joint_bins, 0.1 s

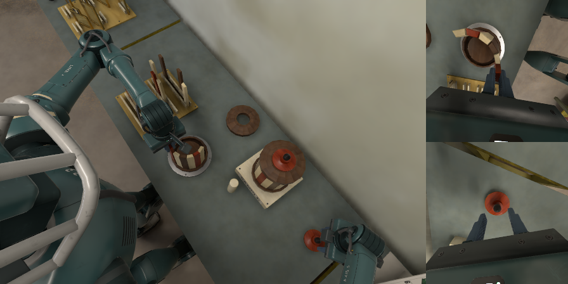R joints 95 46 -124 65 -72 65 -109, 548 -392 74, 0 0 -100, -84 -54 0, 47. L joints 78 42 -82 132 -96 96 0, 311 123 169, -1 0 -100, -100 -1 1, 9. Torso joints 342. Base. Camera 256 -169 871, 24 30 -93, 81 -58 2

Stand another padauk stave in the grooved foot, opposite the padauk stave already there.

128 128 128 128 128 128 128 109 128 127 127 128 126 128 128 1 128 128 128 128
